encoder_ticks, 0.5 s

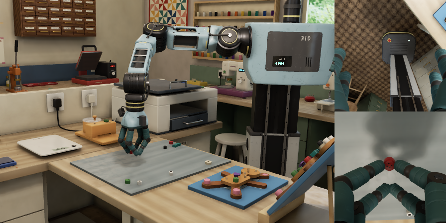R joints 25 96 -53 92 -85 62 45, 355 -556 63, 0 0 -100, -67 75 0, 10, tips 18 -14 130, 19 12 130, -19 5 130, -19 -7 130. L joints 110 39 -83 110 -69 103 -16, 396 112 349, 0 0 -100, 0 -100 0, 112, tips 19 66 131, 19 -66 131, -19 -66 131, -19 66 131. Torso joints 803. Base. Camera 1587 -415 455, -98 -3 -21, -3 100 2
2336,3137,1448,3093,1075,2759,2565,10,18,-14,130,19,12,130,-19,5,130,-19,-7,130,3297,2496,1104,3294,1268,3218,1862,112,19,66,131,19,-66,131,-19,-66,131,-19,66,131,803,0,0,2048

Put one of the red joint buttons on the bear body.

2399,2969,1538,3277,890,2951,2555,0,18,-8,128,19,2,126,-19,-4,125,-19,3,125,3297,2495,1104,3294,1268,3218,1862,112,19,66,131,19,-66,131,-19,-66,131,-19,66,131,803,0,0,2048
